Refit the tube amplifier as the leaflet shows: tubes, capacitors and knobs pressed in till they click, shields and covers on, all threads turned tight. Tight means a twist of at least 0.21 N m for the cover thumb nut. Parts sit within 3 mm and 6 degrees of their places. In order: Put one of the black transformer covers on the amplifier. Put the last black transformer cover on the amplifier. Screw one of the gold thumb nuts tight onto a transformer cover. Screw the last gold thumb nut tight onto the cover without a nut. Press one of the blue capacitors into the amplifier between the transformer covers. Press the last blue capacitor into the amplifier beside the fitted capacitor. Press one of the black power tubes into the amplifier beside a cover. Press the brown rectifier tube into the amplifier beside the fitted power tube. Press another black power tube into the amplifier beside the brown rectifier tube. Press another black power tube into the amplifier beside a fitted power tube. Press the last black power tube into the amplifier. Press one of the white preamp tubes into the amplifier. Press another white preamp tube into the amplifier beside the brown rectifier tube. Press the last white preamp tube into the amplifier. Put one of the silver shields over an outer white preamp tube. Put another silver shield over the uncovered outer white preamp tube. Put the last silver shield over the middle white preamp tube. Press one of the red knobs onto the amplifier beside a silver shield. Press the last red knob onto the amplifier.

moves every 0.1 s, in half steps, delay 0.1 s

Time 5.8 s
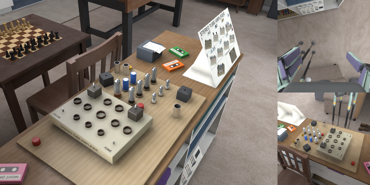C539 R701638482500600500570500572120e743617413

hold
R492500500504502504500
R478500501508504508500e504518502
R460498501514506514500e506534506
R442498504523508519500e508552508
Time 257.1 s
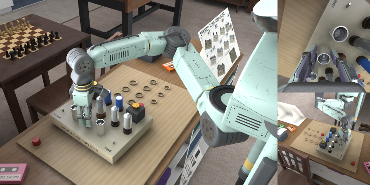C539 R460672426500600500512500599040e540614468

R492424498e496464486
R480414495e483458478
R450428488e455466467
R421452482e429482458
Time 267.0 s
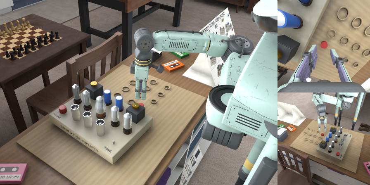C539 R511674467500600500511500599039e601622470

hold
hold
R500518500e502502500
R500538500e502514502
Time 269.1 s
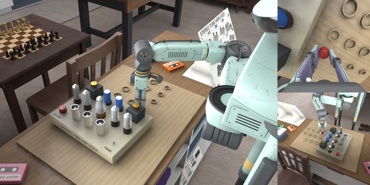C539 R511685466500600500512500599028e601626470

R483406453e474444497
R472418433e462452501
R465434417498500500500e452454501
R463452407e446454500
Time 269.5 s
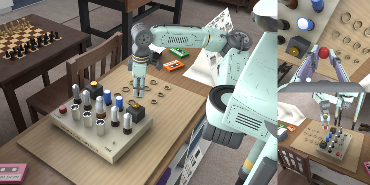C539 R508663458500600501512499599028e596615470

R461460403e440454498
R461462401e434454496
R459464399e426460494
R459464399e412482501
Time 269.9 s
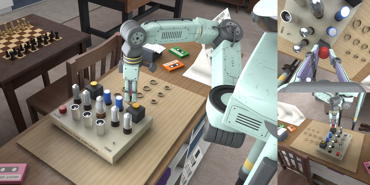C539 R500653438500600500512500599028e584605469

R459466399e406488499
R459474401e400494495
R461490401e398498491
R465528415
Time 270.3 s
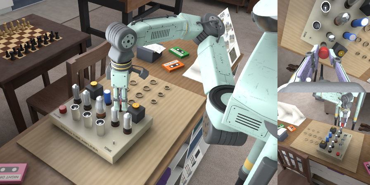C539 R493647420500600500512500599028e565601468

R474566435e426532500
R485592464e446562514
R494596486
R500582498
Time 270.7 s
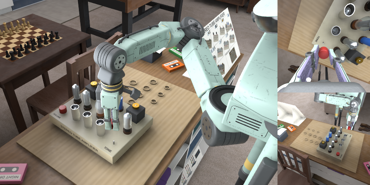C539 R487657404501600500512500599028e549607468

R502556500
R500530500
R500510500
hold
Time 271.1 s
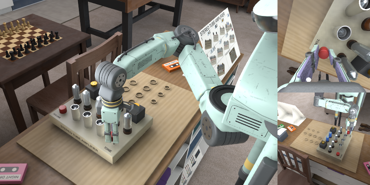C539 R487670403500600500512500599028e548614470

hold
hold
R500506502
R500512504
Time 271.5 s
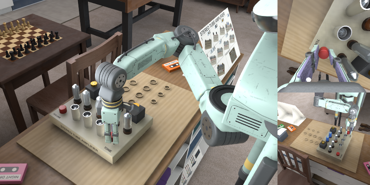C539 R487670403500600500512500599028e548614470

R500518502
R500518502
R500518500
R500518500
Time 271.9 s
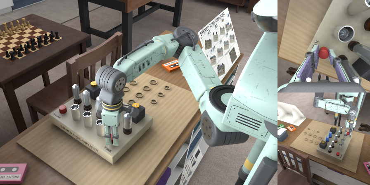C539 R487674404500600500512500599028e548615470

R500518500
R500518500
R500518500
R500516500
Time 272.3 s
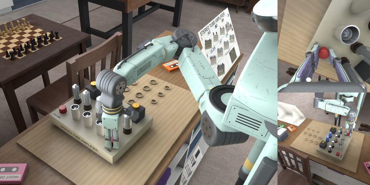C539 R487677404500600500512500599028e547617471

R498516500
hold
R498506500
R500496500e504490498
R500494500
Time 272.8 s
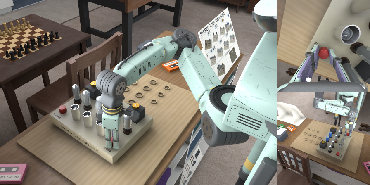C539 R487677404500600500512500599028e547617471

hold
hold
R498496500500500500511
R498498500
hold
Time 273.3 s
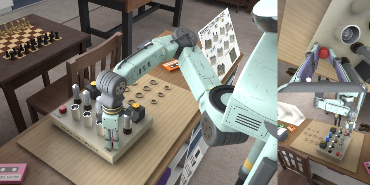C539 R487677404500600500512500599028e547616471

R500502500
hold
hold
hold
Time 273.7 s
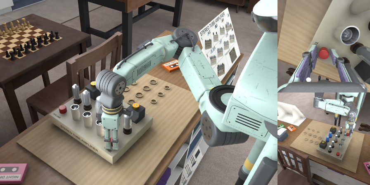C539 R486677404500600500512500599039e547616471

hold
R502478500
R500452500
R500424500
R500406500
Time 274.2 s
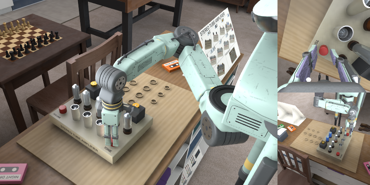C539 R487672404500600500512500599039e548615470

R500396502e508452486
R500392500e505448482
R500400500e503454482
R500406500e499460482
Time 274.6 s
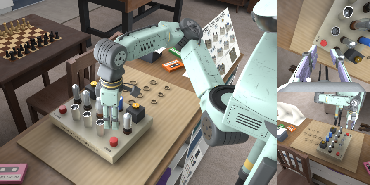C539 R487652404500600500512500599039e549606468

R500428500
R500450500
R498476500
hold
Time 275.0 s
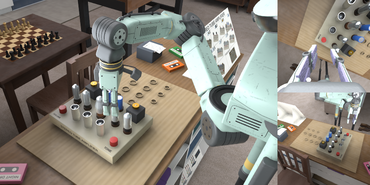C539 R487637404500600500512500599039e549600465

R500500500
hold
hold
hold
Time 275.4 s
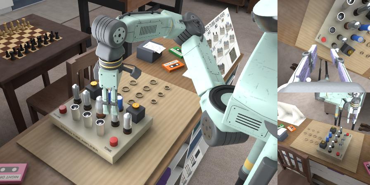C539 R487636404500600500512500599039e549599464

hold
hold
hold
hold
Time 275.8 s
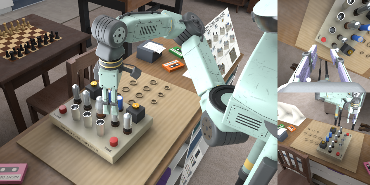C539 R487636404500600500512500599039e549599464

done
